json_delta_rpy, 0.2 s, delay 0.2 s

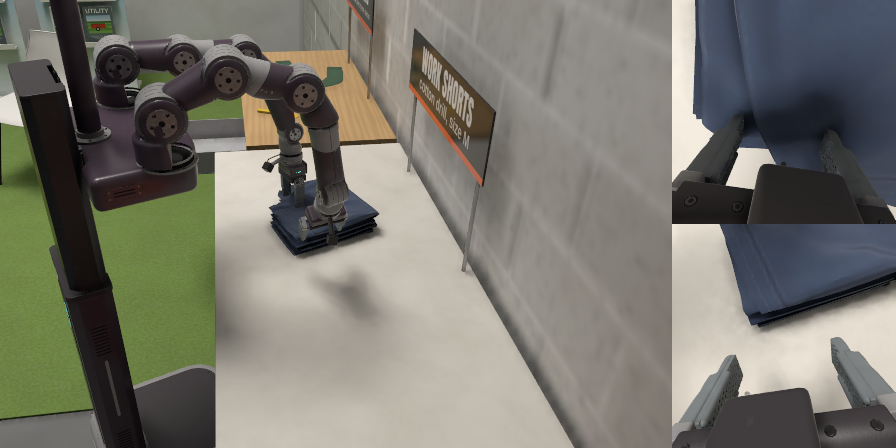R 450 -172 930, 15 53 -84, 99 -15 8, 94. L 507 111 867, 0 -5 -100, 0 -100 5, 81. Base. Camera -233 -1406 1857, 43 72 -54, 87 -50 2

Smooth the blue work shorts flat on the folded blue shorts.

{"left": {"position": {"x": 0.2, "y": 2.2, "z": 0.1}, "rotation": {"roll": -0.1, "pitch": -0.1, "yaw": 0.0}, "grip": 0.93}}
